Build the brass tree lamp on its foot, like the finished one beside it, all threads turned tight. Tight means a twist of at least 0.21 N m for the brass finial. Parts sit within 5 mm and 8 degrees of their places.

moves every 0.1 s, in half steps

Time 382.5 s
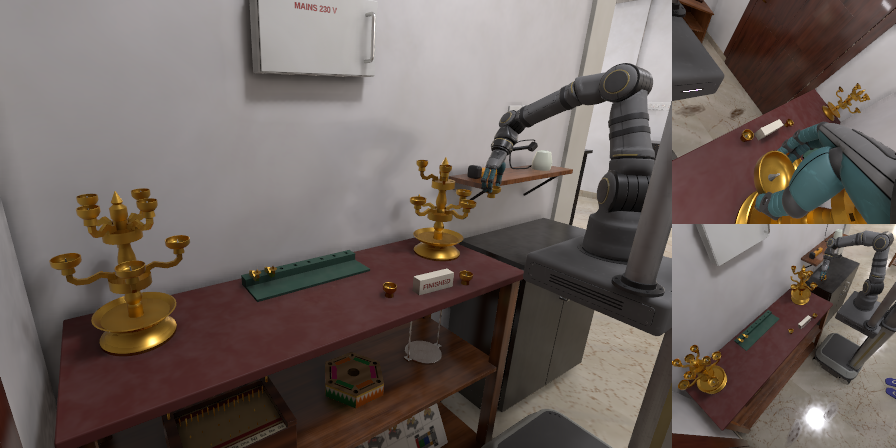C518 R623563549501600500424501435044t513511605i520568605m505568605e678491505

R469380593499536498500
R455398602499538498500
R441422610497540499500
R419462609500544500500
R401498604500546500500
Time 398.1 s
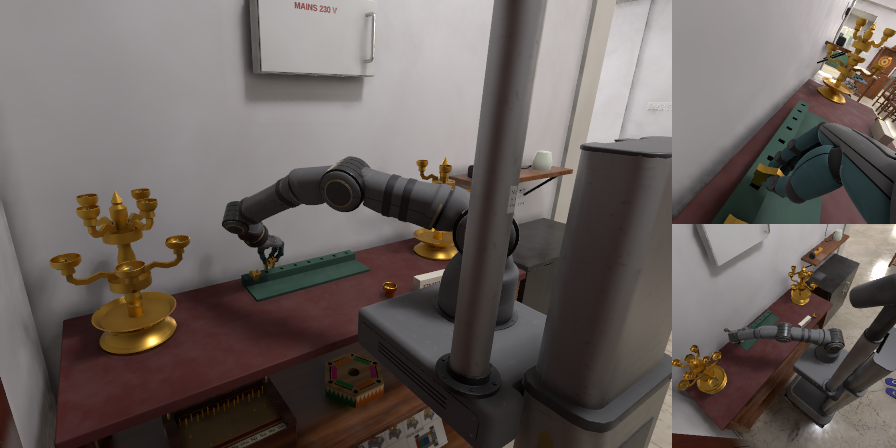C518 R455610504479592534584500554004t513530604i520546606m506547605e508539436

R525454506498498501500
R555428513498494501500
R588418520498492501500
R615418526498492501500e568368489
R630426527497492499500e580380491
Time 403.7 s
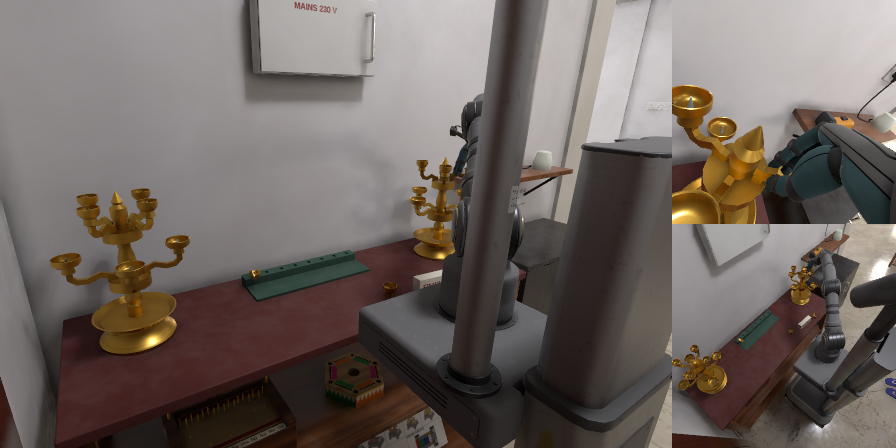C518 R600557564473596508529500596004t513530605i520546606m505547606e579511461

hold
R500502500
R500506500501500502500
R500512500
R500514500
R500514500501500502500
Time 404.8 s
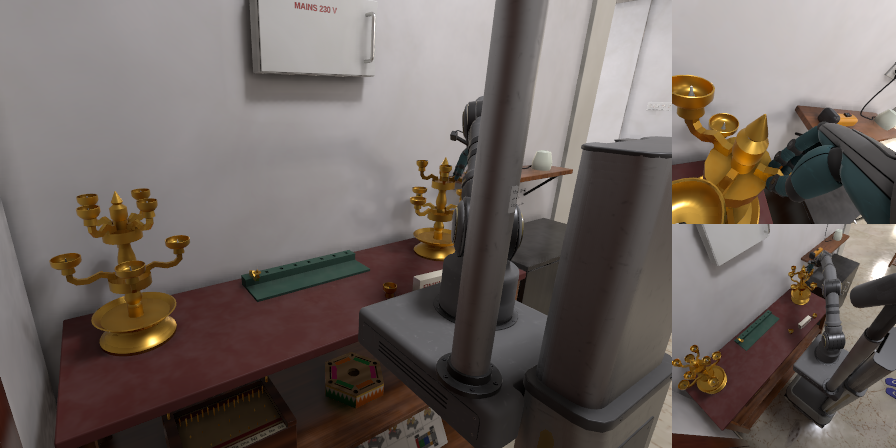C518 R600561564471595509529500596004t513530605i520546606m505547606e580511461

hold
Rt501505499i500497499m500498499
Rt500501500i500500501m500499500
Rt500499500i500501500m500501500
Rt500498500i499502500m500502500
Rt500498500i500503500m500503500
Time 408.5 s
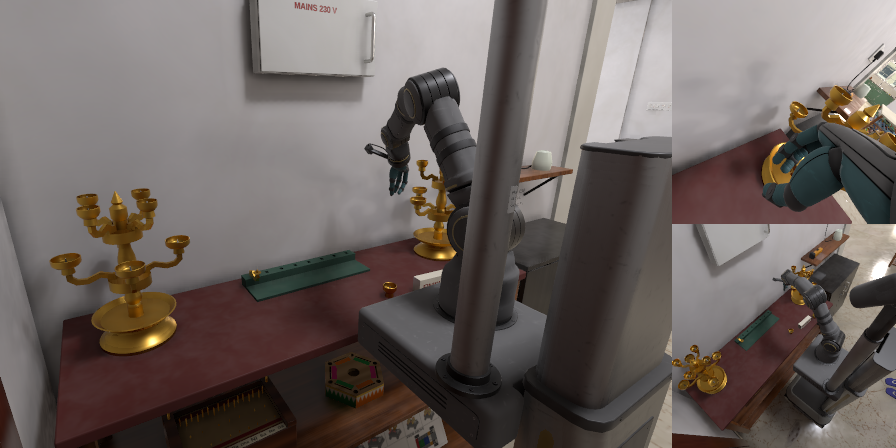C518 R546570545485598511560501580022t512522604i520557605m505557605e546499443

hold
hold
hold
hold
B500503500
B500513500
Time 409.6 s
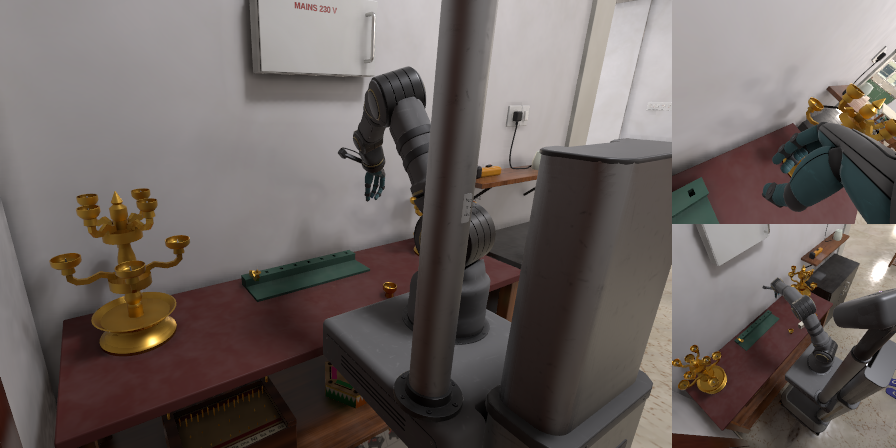C518 R525571533484598511560501580022t512522604i520557605m505557605e525499431

R500500500 B500560500
B500556500
B501547500
B501536500
R506500504500500500500 B500522500
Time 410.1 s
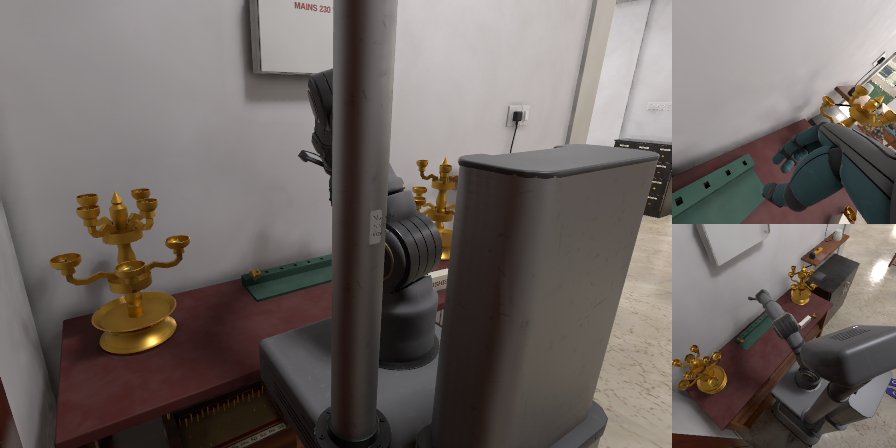C518 R501571518485598511560501580022t512522604i520557605m505557605e502499417

R505500502
hold
hold
hold
hold
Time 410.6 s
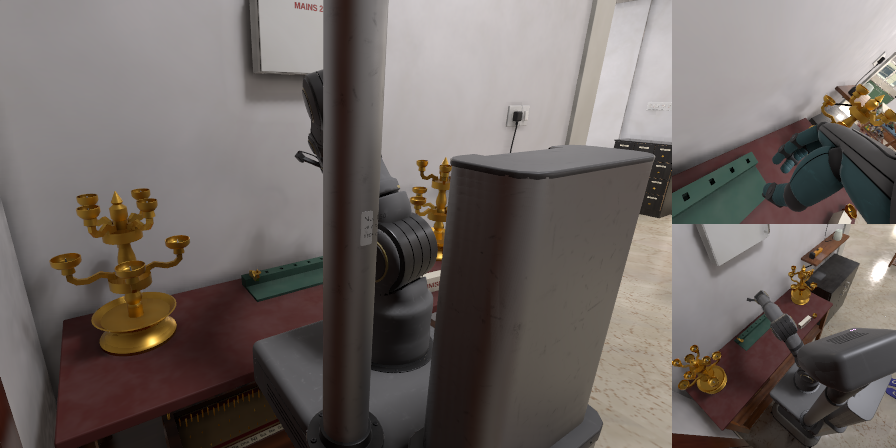C518 R500571517485598511560501580022t512522604i520557605m505557605e500499416

hold
R501500502
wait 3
R481512494500502500500
R459528487499506498500
R430552476497510497500
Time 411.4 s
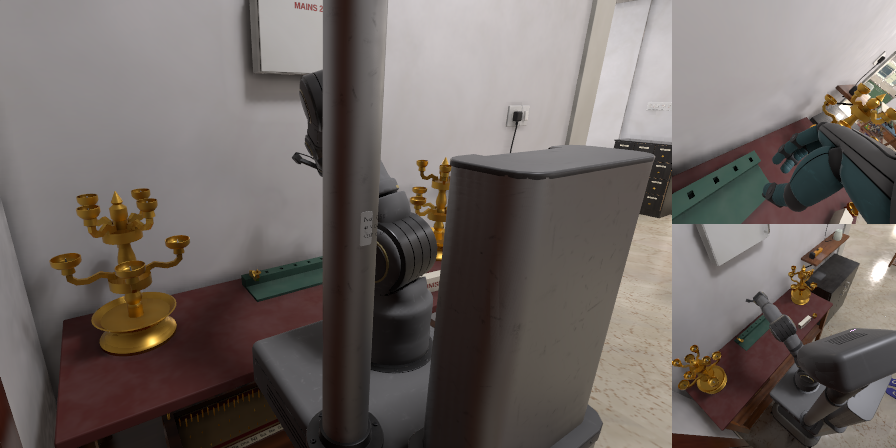C518 R498572516485598511561501579022t512522604i520557605m505557605e498500416

R409570468496516495500
R393582461495520493500
R386584459495522493500
R385582455495524493500
R382578454494524494500
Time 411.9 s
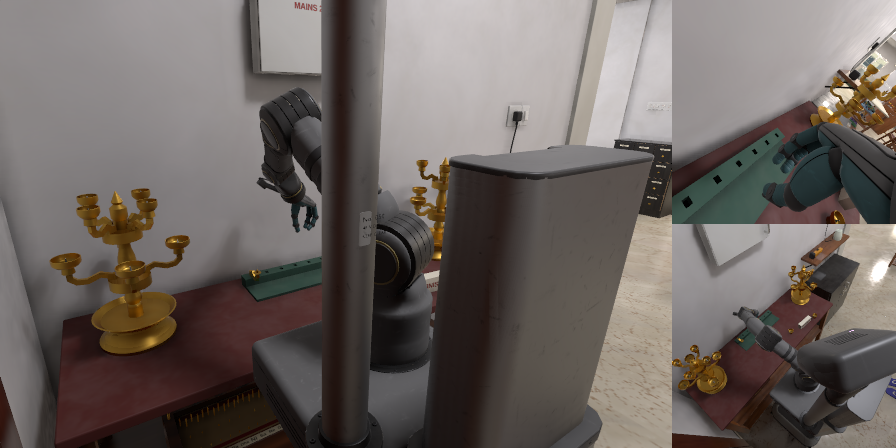C518 R476589509491599509572500570022t512522604i520557605m505557605e482510415

R381576455494526494500
R381572455494524496500
R384572460494522496500
R395568467495518498500
R422558476495514498500
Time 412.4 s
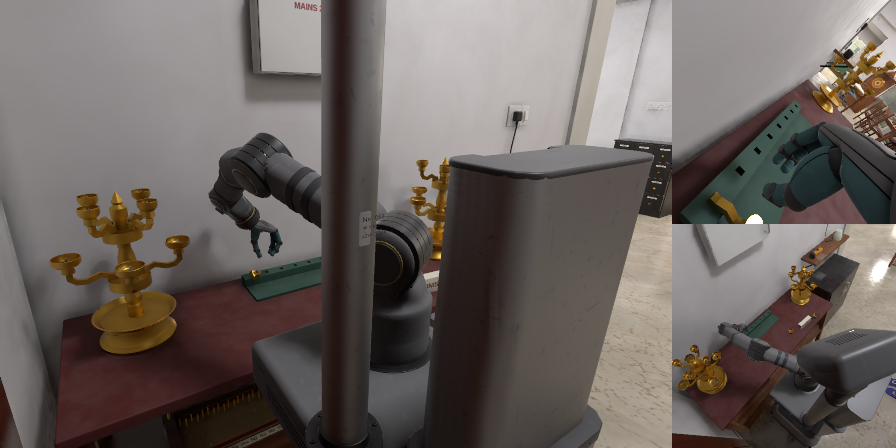C518 R451604500496600507583499556022t512522604i520557605m505557605e470529417

R450544485
R477526493
R491512499
hold
hold
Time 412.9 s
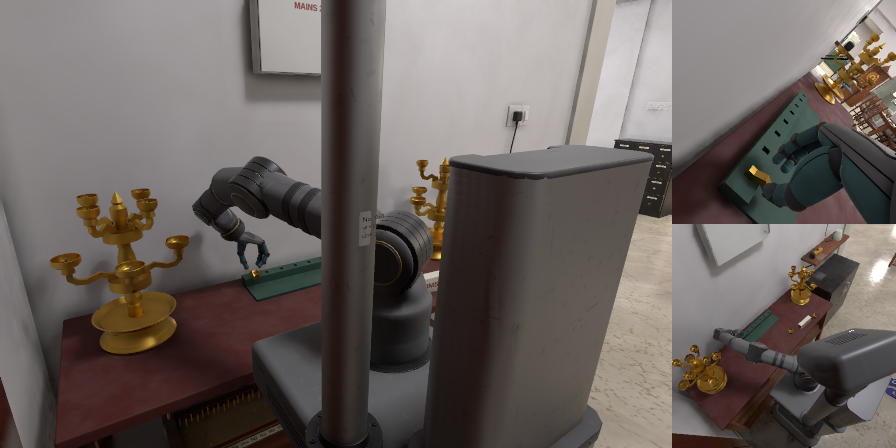C518 R445610498497600505584500553022t512522604i520557605m505557605e469537419

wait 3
R503498501
hold
R503498501
hold
hold
R503514501
R503530501t501501500i500499500m500499500
R503538501t501504500i500498500
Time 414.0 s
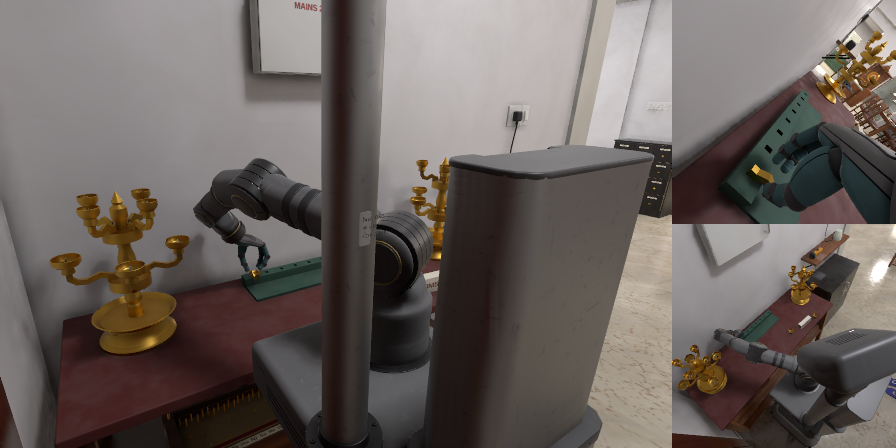C518 R445613498497600505584500554021t512523604i520556605m505556605e469538419

R501534502t501501500
R500520500t500503500
R502510499t500499500
hold
Rt500502500i500497500m500498500
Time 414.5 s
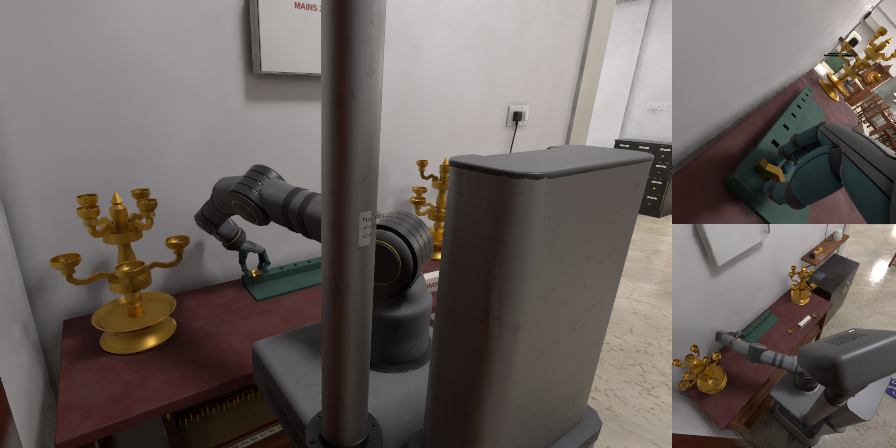C518 R445617498497600505584500554018t513524604i520555605m505556605e468541420

Rt500504500i500495500m500496500
Ri500495500
Rt500504500i500495500m500496500
Rt500504500i500495500m500496500
Rt500504500i500495500m500496500
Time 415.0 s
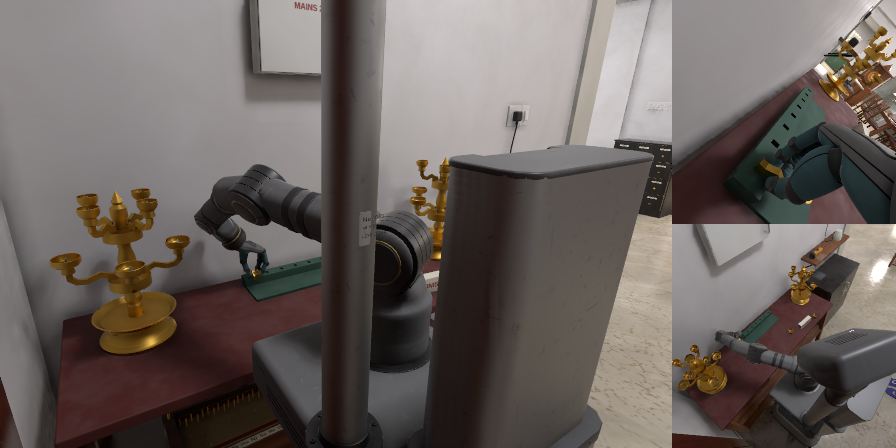C518 R445617498497600505584500554007t513529604i520548606m505550605e468541420

Rt500504500i500494500m500496500
Rt500499500i499500499m500496500
Ri499500499m500498500
Rt500506498i499496498m500499499
Rt501511497i499493499m500499499
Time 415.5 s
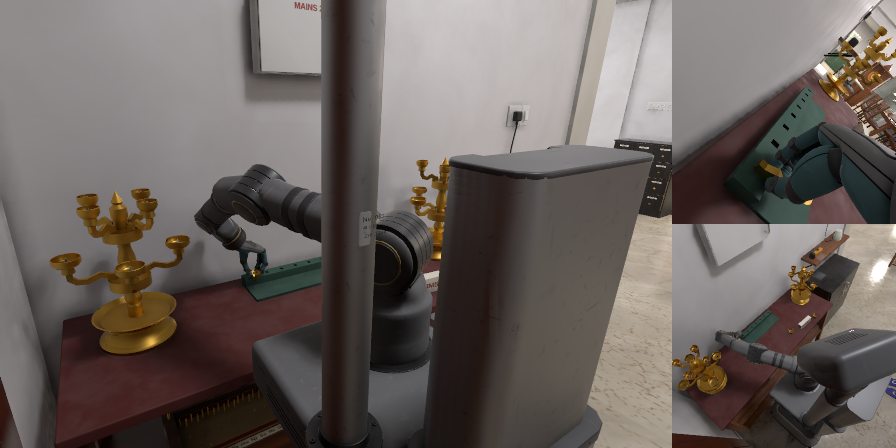C518 R445617498497600505584500554005t513529605i520547605m505547605e468541420

Ri499493499
R501496502m500497498
R501484502
R501470502
R502460499
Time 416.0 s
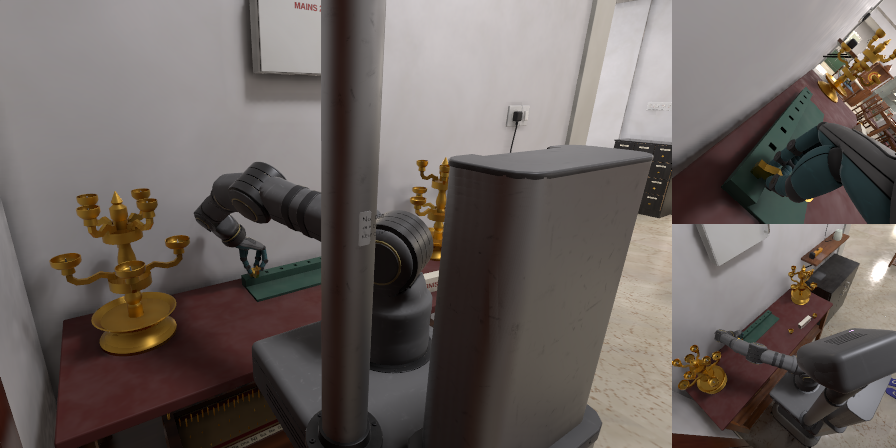C518 R445614498497600505584500554004t513530605i521546606m505547605e468540420

R502462499
R500472500
hold
hold
hold
hold
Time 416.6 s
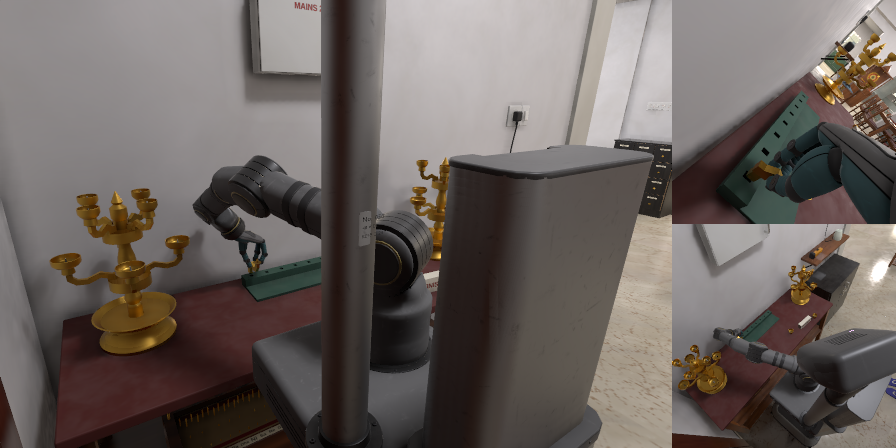C518 R445610498497600505584500554004t513530605i520546606m505548605e469537419

R502476499500494500500
R504448499500486500500
R508410497500470500500
R515382495500454500500
R520364491500438500500
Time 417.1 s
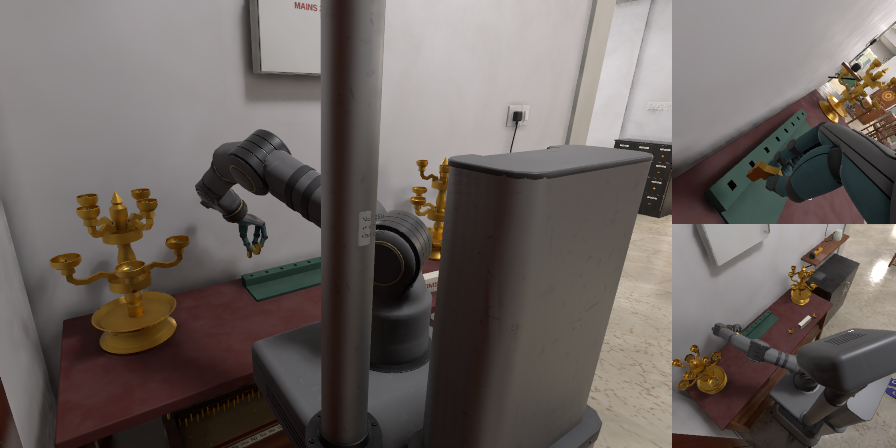C518 R446595498496600505573500569004t513530605i520546606m505548605e471526414

R525358487499430498500
R531358485499426498500
R533358486499426498500
R536360488501430497500
R538358489501434497500
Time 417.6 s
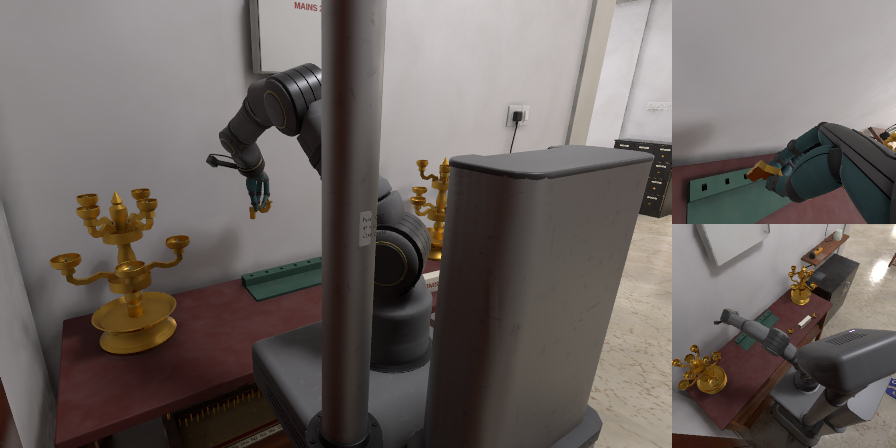C518 R452565494495600502528499596004t513530605i520546606m505548605e488500404

R538358489501440497500
R537358489499444498500
R532364489499452498500
R528376490500460500500
R521402493500474500500
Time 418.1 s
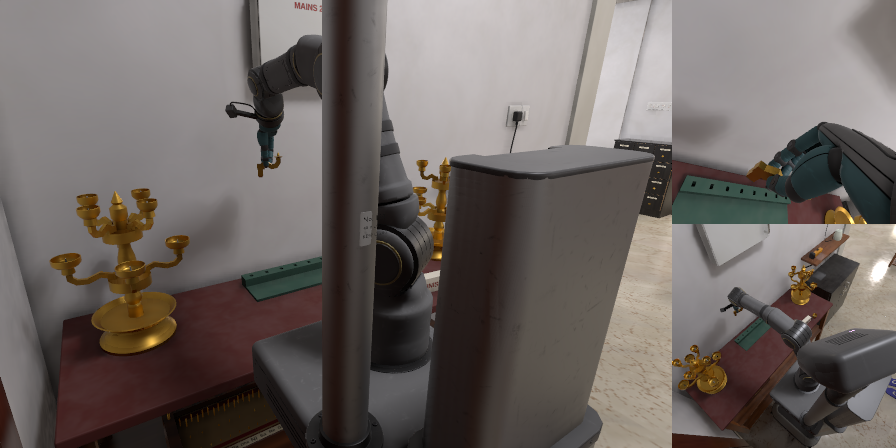C518 R459536492495600501492498600004t513530605i520546606m505548605e506491399

R514432497
R508462499
hold
hold
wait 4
R501502502t502509497m500498499
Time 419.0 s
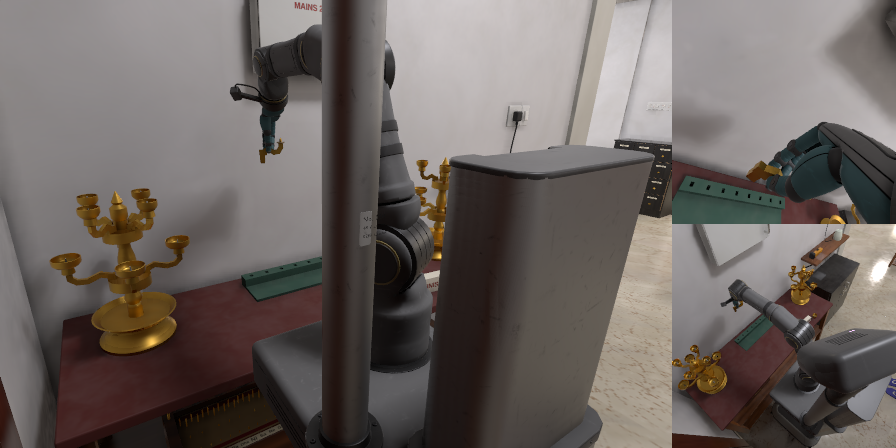C518 R460530491495600501488498599004t513530605i520546606m505548605e509490398

hold
hold
hold
hold
B500496500
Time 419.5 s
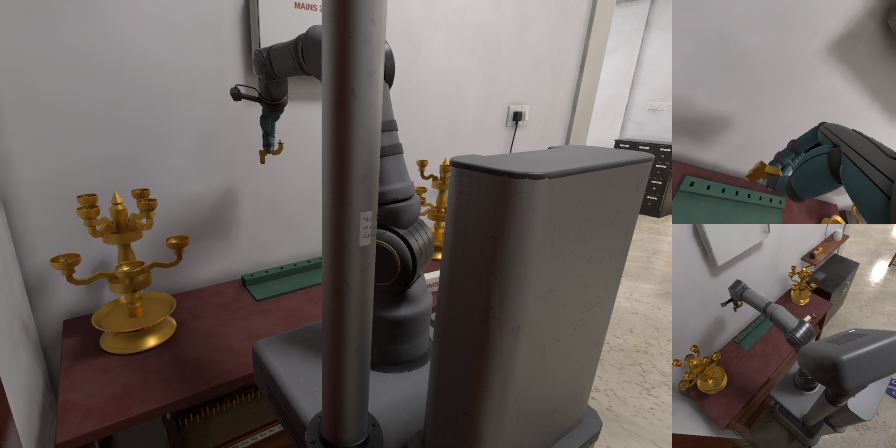C518 R460530492495600501488499599004t513531604i520546606m505548605e509490398

B499490500
B499482500
B498475500
B498468500
B497462500
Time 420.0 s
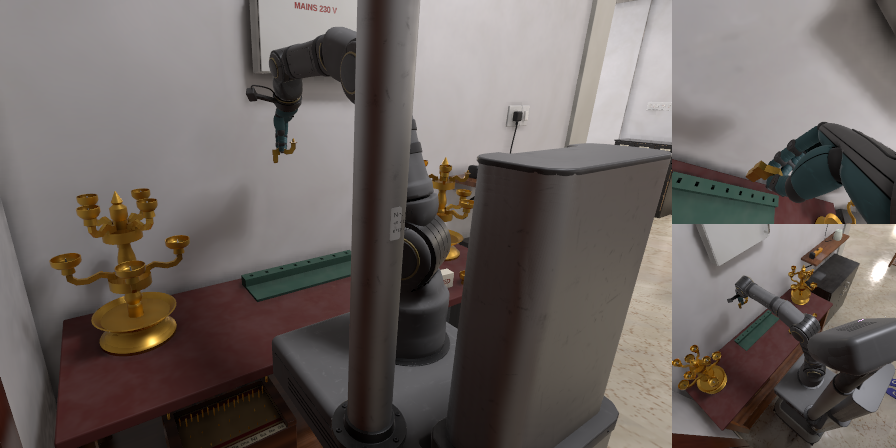C518 R469530496495600501488498599004t513531604i520546606m505549605e518490403

B497456501
B497450501
B496445501
B495440500
B495436500
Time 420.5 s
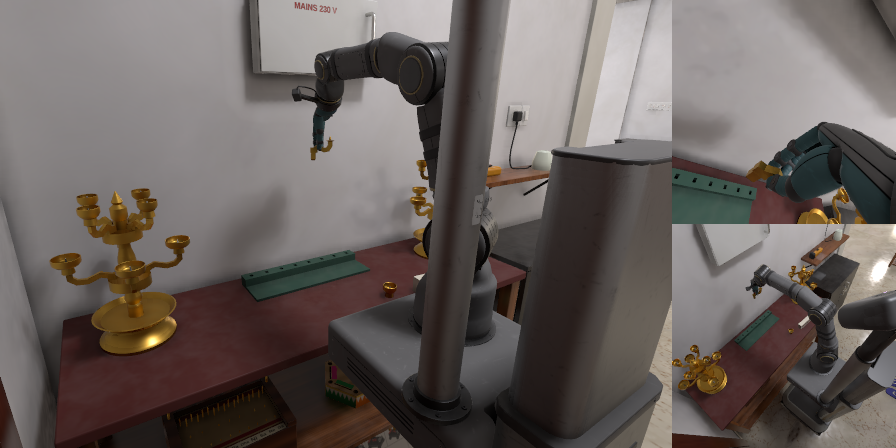C518 R494530509495600501488498599004t513531604i520546606m505549605e542490416

B496433500
R501500502 B496431501
B495428501
B494427501
B494427500
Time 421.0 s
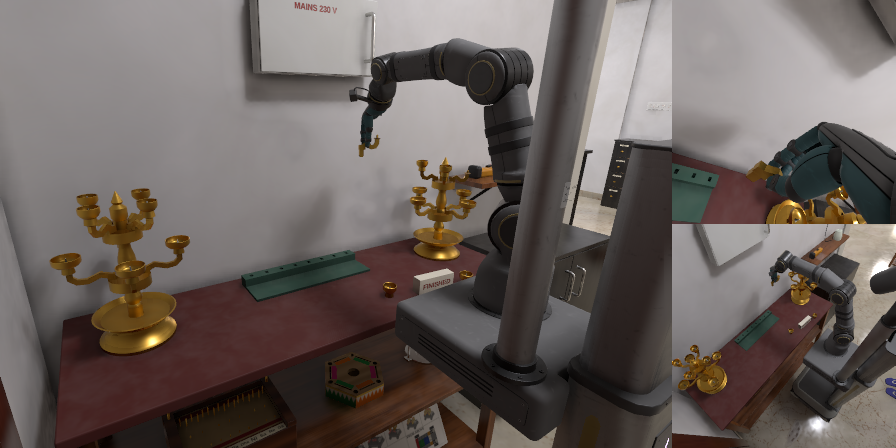C518 R526530526495600501488498599004t513531604i520546606m505549605e575490433

B495427500
B495428501
B495430501
B495433501
B496436500
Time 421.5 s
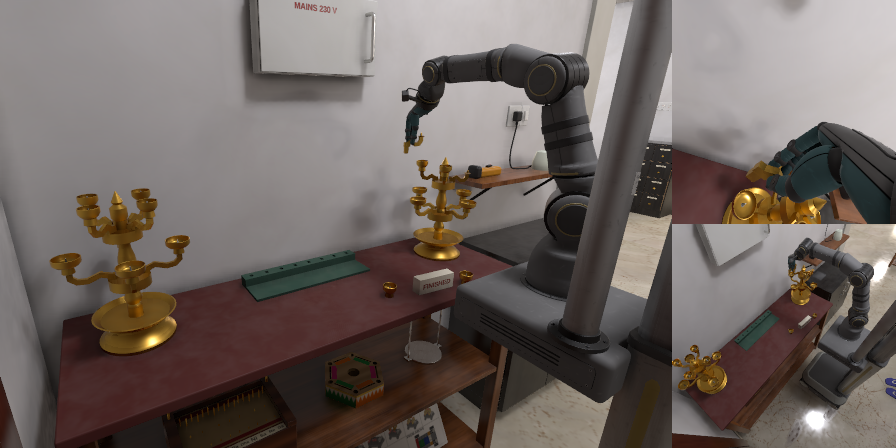C518 R560530544495600501488499599004t513531604i520546606m505549605e609490451

B496439500
B496444500
B497449501
B497455501
B497461500
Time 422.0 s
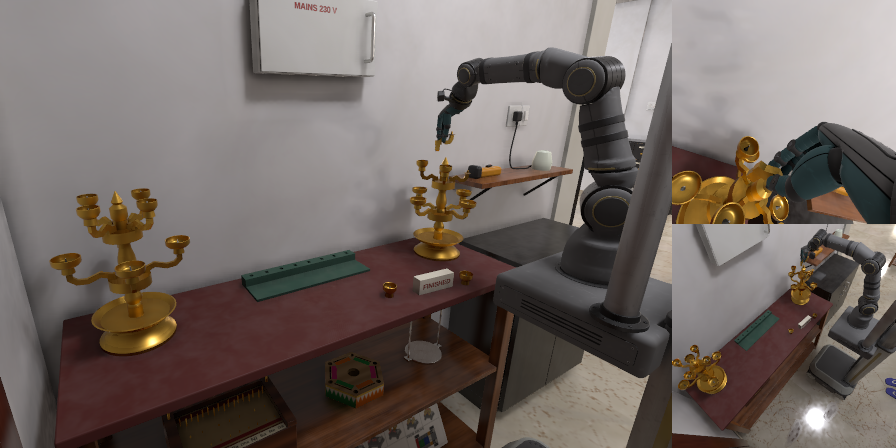C518 R585530558495600501487499599004t513531604i520546606m505549605e634490465

B497468500
B498474500
B499481500
B500489500
hold
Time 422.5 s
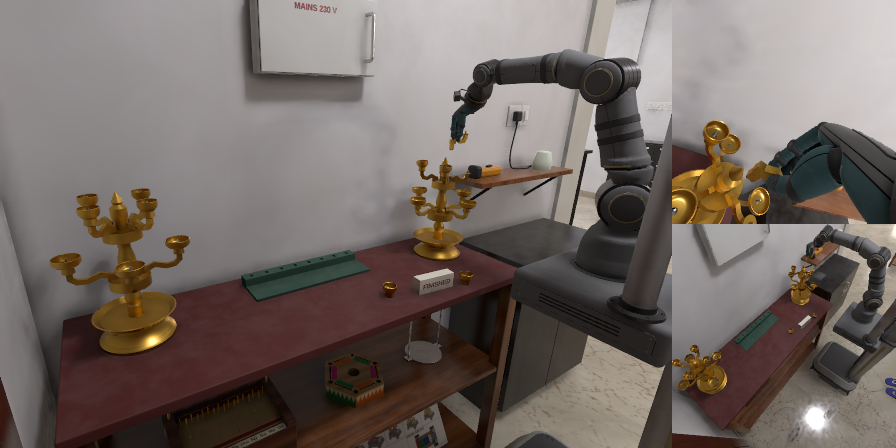C518 R597530564495600501487499599004t513531604i520546606m505549605e646490471

Rt503508497i499494497m500497499
hold
hold
hold
hold
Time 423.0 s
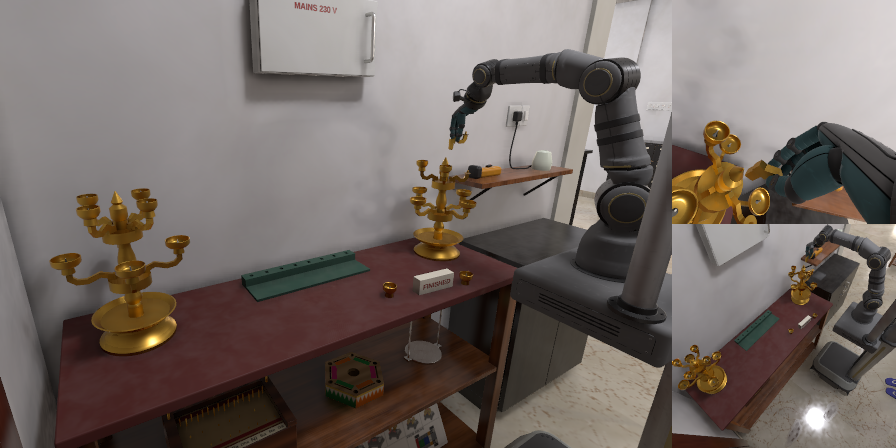C518 R596530564495600501487498599004t513530604i521546606m506548605e645490471

R499500504500498500500
R497500516500486500500
R490502533502472499500
R482510559502450499500
R476522578501434497500
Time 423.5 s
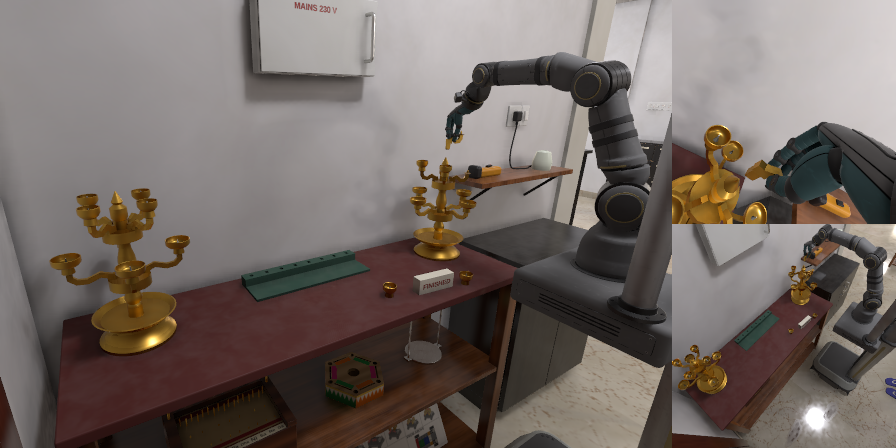C518 R594531570496600500469498595004t513530604i521546606m506548605e643491475

R479538575502422499500
R484552558503418501500
R493560530503416501500
R497564510503416501500
R502566495503420501500
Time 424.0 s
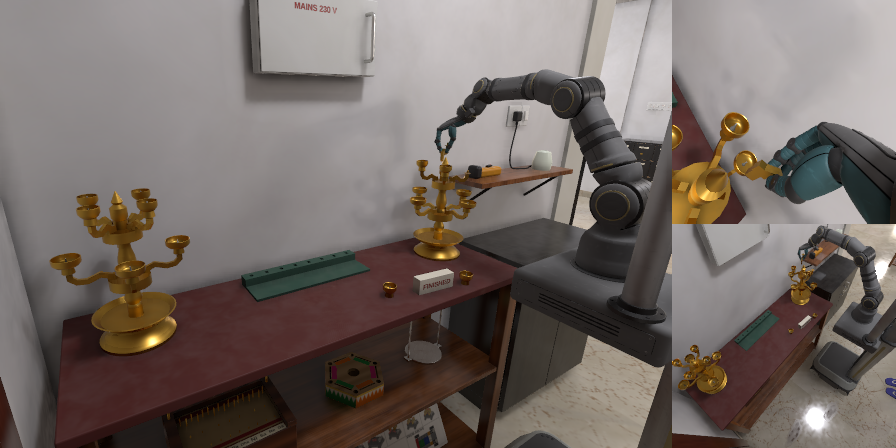C518 R592543578497600499421498561004t513530604i521546606m506548605e642499491

R504566486503426503500
R506560485503444501500
R504548488503462501500
R502528493
R501512496500492500500
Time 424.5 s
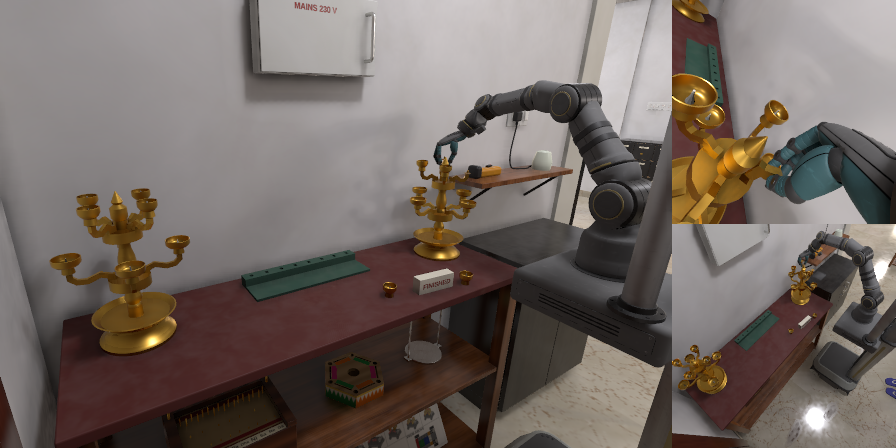C518 R592553576496600500405496532004t513530604i521546606m506548605e645502497

hold
R502500499
Ri498495499m499496499
hold
R500500500503502501500
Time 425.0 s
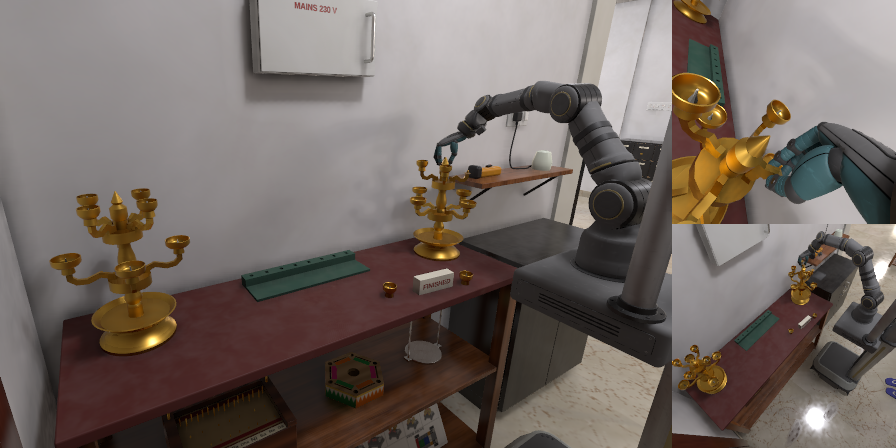C518 R592554576497600500405497532004t514530604i521546606m505548605e645502497

R502504499507504502500
R502508499511506500500
R504508499511506500500
R502508499
R500510500
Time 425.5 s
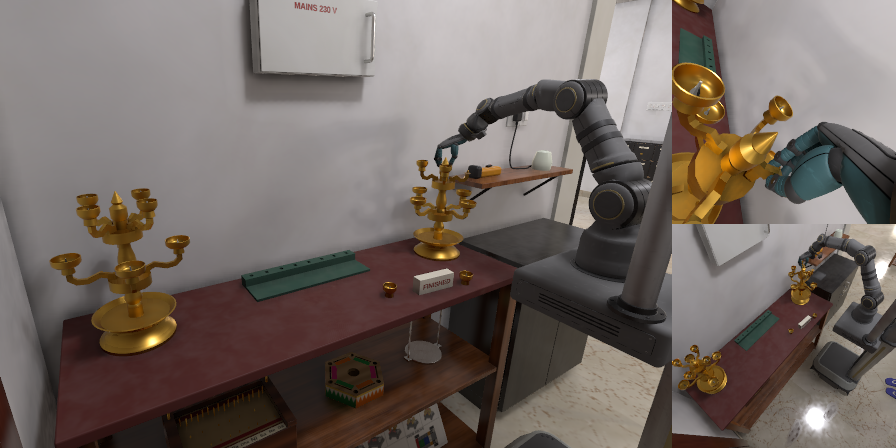C518 R592555576496600506406494535004t514530604i521546606m505548605e646500494

R500512500502500499500
R500512500
R500510500
hold
hold
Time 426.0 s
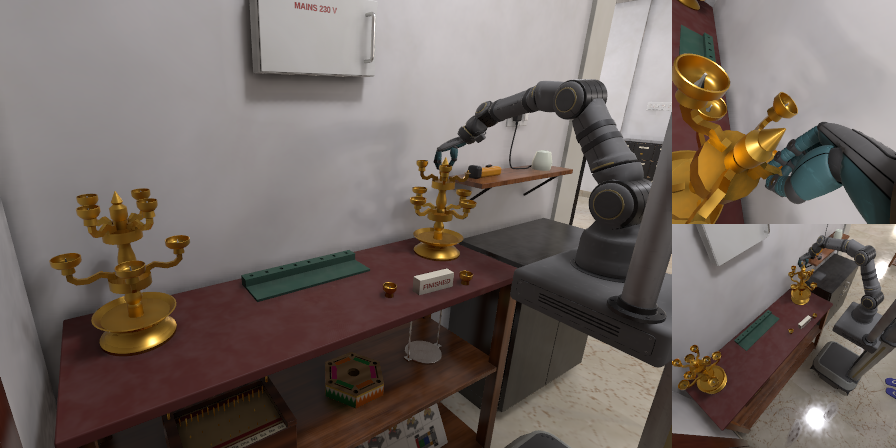C518 R592558576496600506406494535004t514530604i521546606m505548605e645500494

hold
hold
R503506501499498503500
R503512501499494504500
R503516501498492505500
R503516501498492505500t501508498m500497498
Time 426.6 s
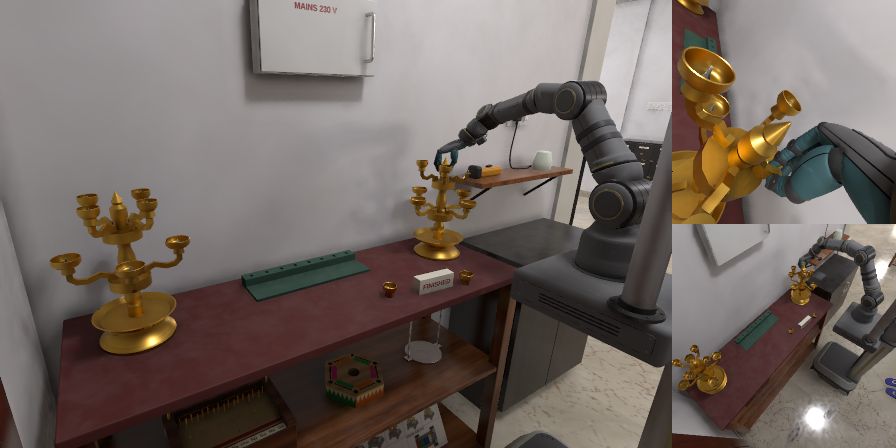C518 R592560576494600505406492532004t514530604i521546606m505548605e646500495

R500512500499494504500
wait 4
Rt501504499i499497499m500498499
Rt501500500i500499500m500500501
Rt500499500i500501500m500501500
Rt500498500i500502500m500502500
Rt500498500i500503500m500503500
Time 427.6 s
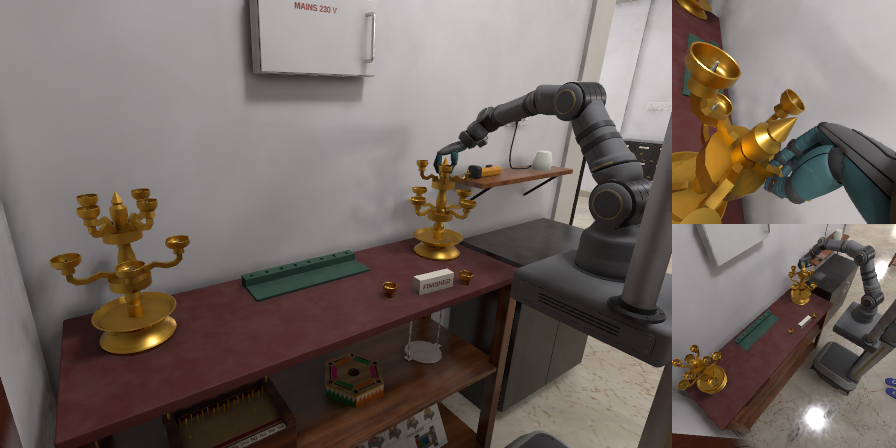C518 R592561576492600505405491530007t513528605i521547606m505549605e646501496

Rt500497500i500503500m500503500
Rt500496500i499507499m500503500
Rt500498500i499505499
Rm500502500
Ri500501500
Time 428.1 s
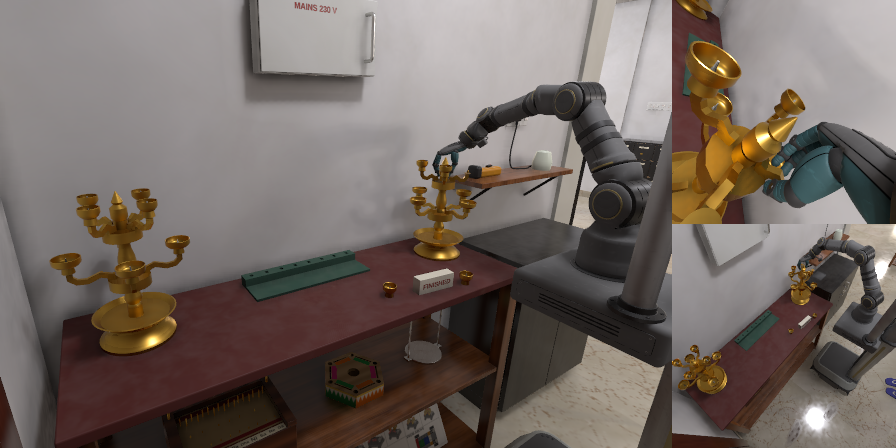C518 R592561576492600505405491530015t513525605i520554606m505552605e646501496

R501492502t500497500i500503500m500504500
R503478501
R503468501
R502464499
R500472500
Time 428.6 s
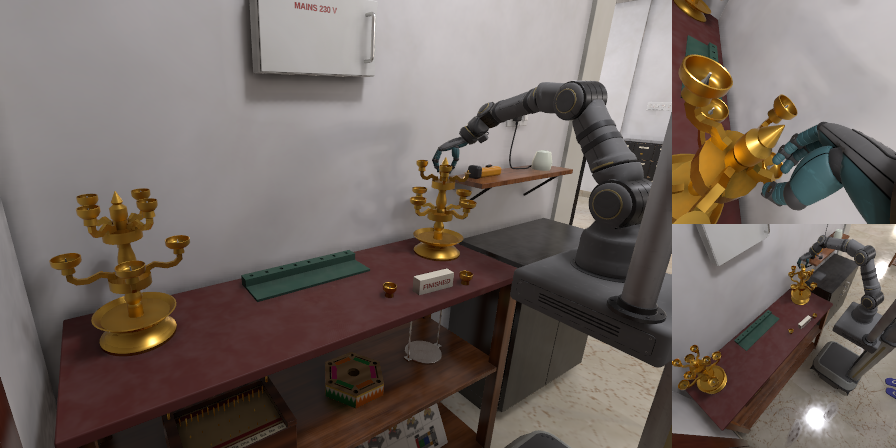C518 R593557576492600505405491530021t513522605i520556606m505556605e647500495

R500482500
hold
hold
hold
R495476504t500498500i500502500m500502500
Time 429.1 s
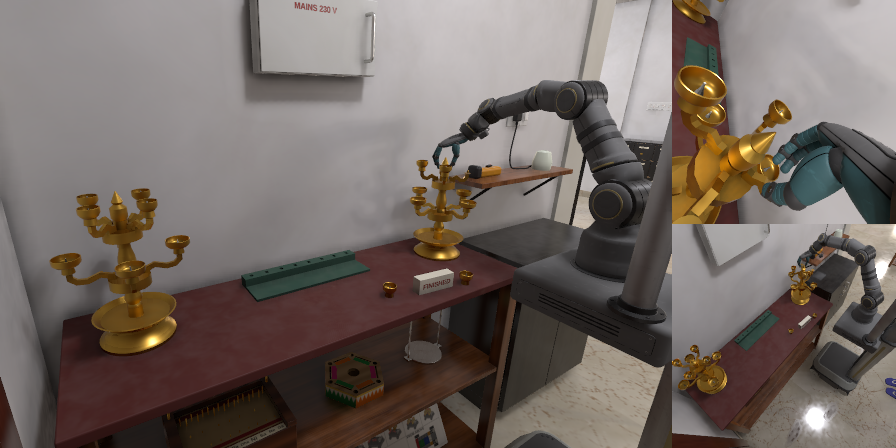C518 R592554576492600505405491530022t513522605i520557606m505556605e647500495

R482450504500498500500t500492500i500507500m500508500
R458420494500492500500t500487500i500513500m500513500
R436408474499486498500t500487500i500513500m500513500
R420430439499482498500
R415464409499482498500
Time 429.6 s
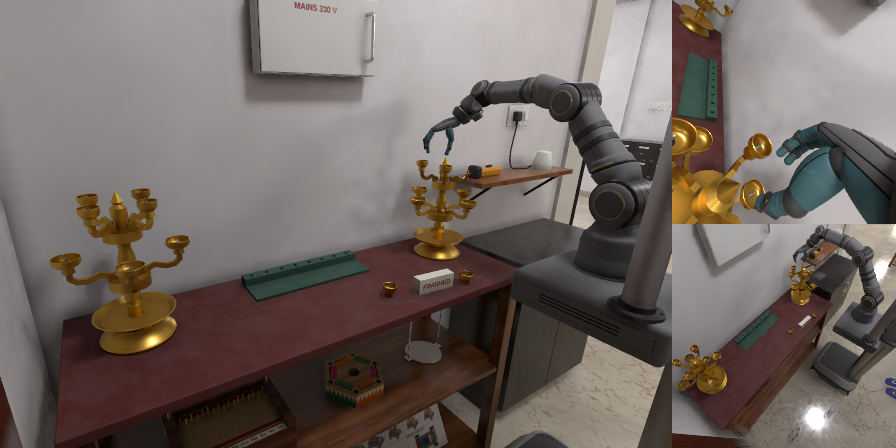C518 R583540572493600505403492524048t513509605i520570606m505570605e643501495

R418504387497482497500
R425530376497482497500t500499500
R433550373497482497500
R438560376499480498500
R440568377499478498500
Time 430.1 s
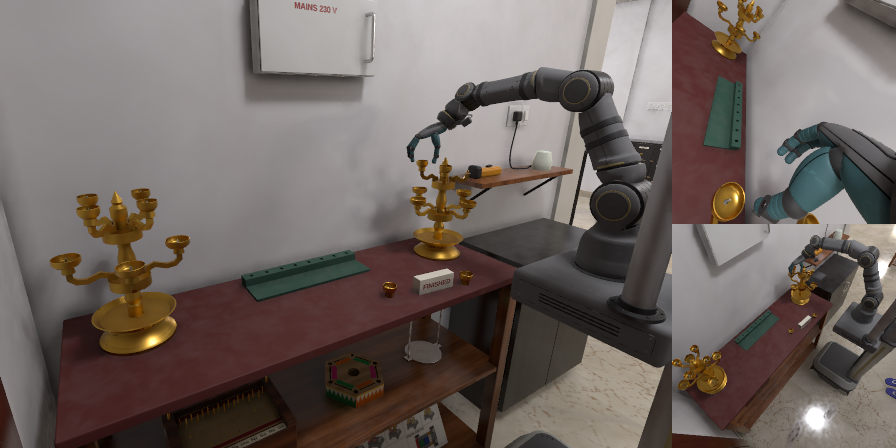C518 R567546547494600503401494511051t513507605i520571606m505571605e642495483

R443572378499476496500
R443576380499472496500
R444578382499470496500
R445582384499468496500
R448586387499468496500
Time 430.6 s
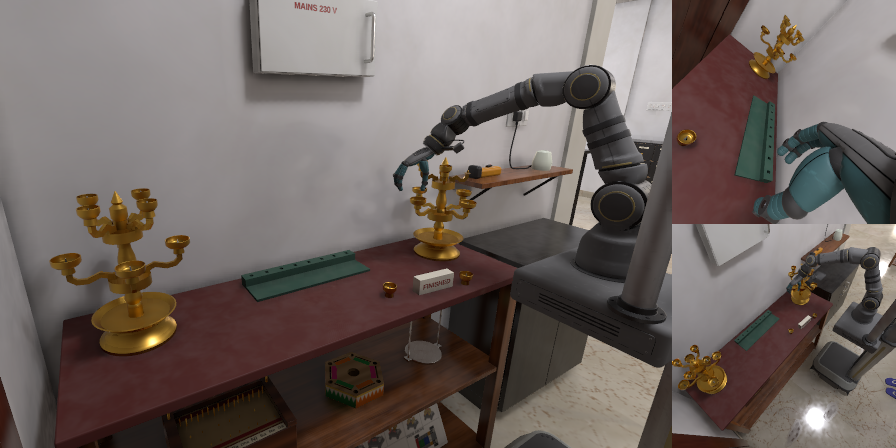C518 R555562521497600501400497491051t513507605i520571606m505571605e640494479

R451592390499468496500
R453598396499468498500e454522508
R455604401499470498500
R458612409499472498500
R464622420499476498500
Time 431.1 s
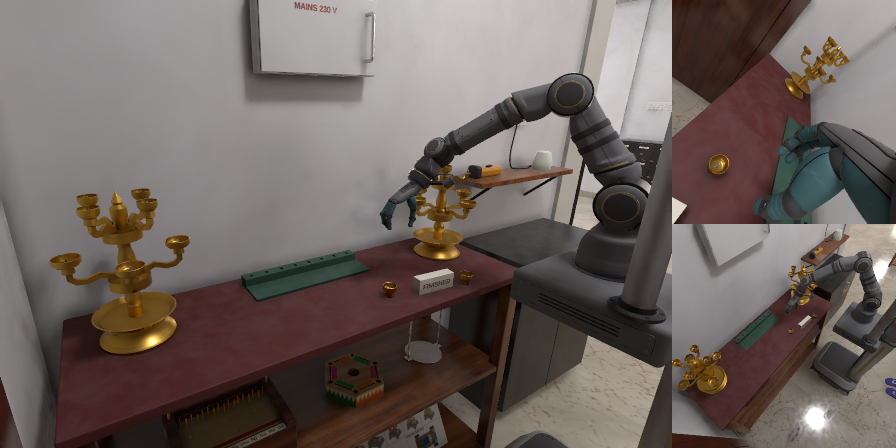C518 R544584499499600501405499468051t513507605i520571606m505571605e630499481

R467628431499480498500
R475630447500486500500
R483626464500492500500
R491602480
R496574489
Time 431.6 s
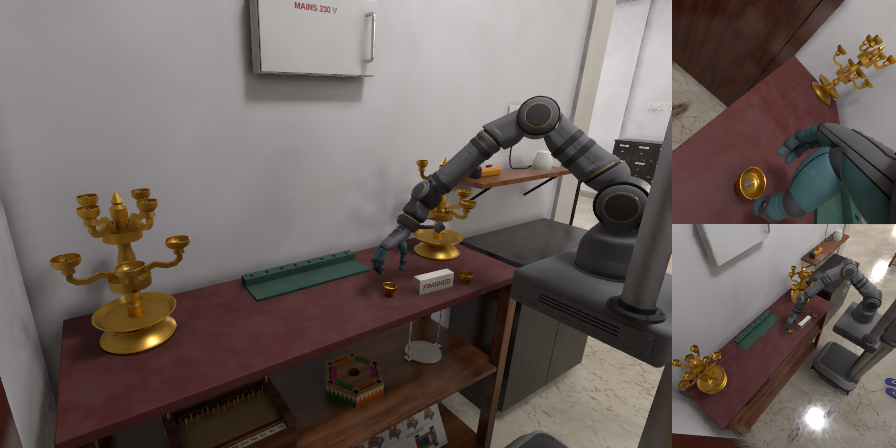C518 R539610488500600500409500459051t513507605i520571606m505571605e619511489

R501540496
hold
hold
hold
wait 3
R501496502
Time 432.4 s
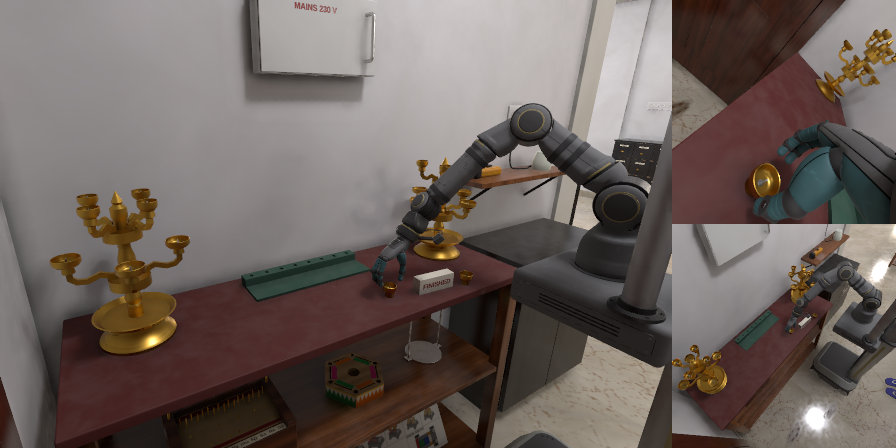C518 R539616487500600500409500459051t513507605i520571606m505571605e618515491

hold
hold
hold
R503512501
R503524501t500502500i500498500m500498500
R503530501t500503500i500499500
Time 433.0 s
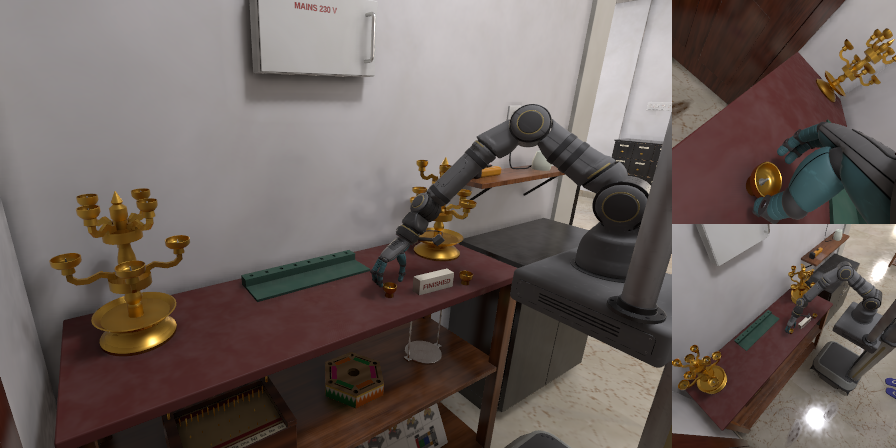C518 R539617487500600500409500459051t513507605i520571606m505571605e617516492

R503526501t500507500i500497500m500496500
R503518501t500501500i500499500m500499500
Rt500506500i500496500m500497500
Rt500498500i500500499m500501500
Rt500502500i500498500m500497500
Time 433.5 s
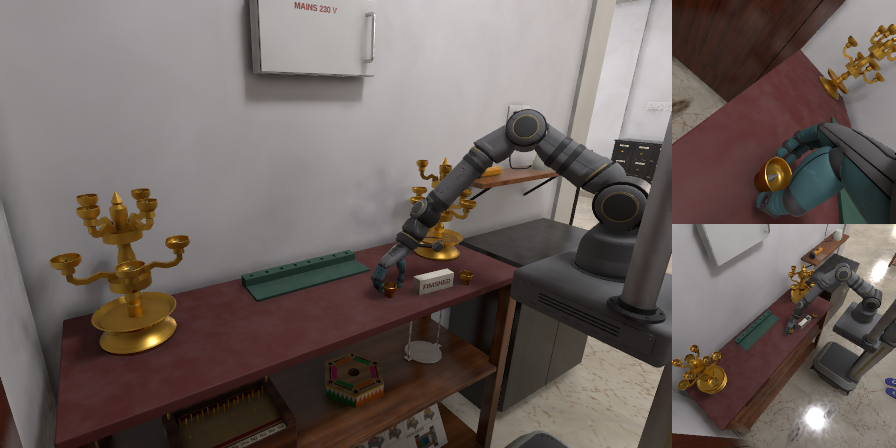C518 R539621488500600500409500459042t513513605i520568605m505568605e617518493

Rt500504500i500495500m500495500
hold
Ri500495500m500495500
Rt500504500i500495500m500495500
Rt500505500i500495500m500495500
